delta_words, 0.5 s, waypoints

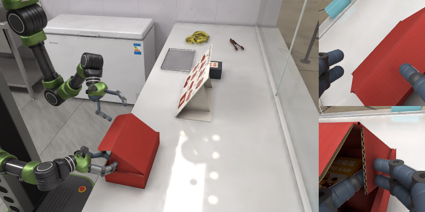R -187 747 642, 95 27 14, 14 4 -99, 0, tips 0 -7 143, 12 10 145, -12 10 145. L -187 629 822, 70 50 -51, -71 53 -46, 71, tips 0 45 146, 12 -43 147, -12 -44 147. Base. Camera 1661, -1 60 80, 100 1 0

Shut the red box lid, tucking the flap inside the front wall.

R right 1 down 2 tipaway 0 close 1t500509495i500494498m500496498 L left 4 down 13 near 31 tipaway 2 cw 2 tipright 1 open 1t500500500i500500500 B500500500
